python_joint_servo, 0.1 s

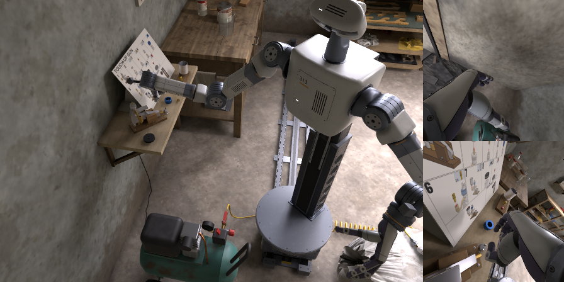R joints 31 32 38 62 -36 -106 82, 363 -723 101, -3 1 -100, -78 -63 1, 14, tips 17 26 107, 17 67 108, 6 43 74, -10 40 66, -21 39 59. L joints -4 56 33 125 -118 82 -73, 493 411 352, 61 -64 -47, -45 -76 46, 96, tips 15 12 123, 21 -106 124, 4 -106 125, -13 -107 122, -28 -104 102. Torso joints 812. Base. Camera 984 483 1215, -42 -53 -74, -76 65 -3
right.servo_j([0.535, 0.564, 0.657, 1.086, -0.630, -1.843, 1.438])
right.gripper.move(0.014)
right.move_thumb(0.017, 0.026, 0.107)
right.move_index(0.017, 0.067, 0.108)
right.move_middle(0.006, 0.043, 0.074)
right.move_ring(-0.010, 0.040, 0.066)
right.move_little(-0.021, 0.039, 0.059)
left.servo_j([-0.065, 0.969, 0.573, 2.189, -2.058, 1.427, -1.277])
left.gripper.move(0.096)
left.move_thumb(0.015, 0.012, 0.123)
left.move_index(0.021, -0.106, 0.124)
left.move_middle(0.004, -0.106, 0.125)
left.move_ring(-0.013, -0.107, 0.122)
left.move_little(-0.028, -0.104, 0.102)
torso.move(0.812)
base.move(0.000, 0.000, 0.000)

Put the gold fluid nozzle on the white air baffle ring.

right.servo_j([0.505, 0.564, 0.741, 1.062, -0.653, -1.876, 1.558])
right.gripper.move(0.015)
right.move_thumb(0.018, 0.026, 0.106)
right.move_index(0.017, 0.068, 0.108)
right.move_middle(0.006, 0.044, 0.073)
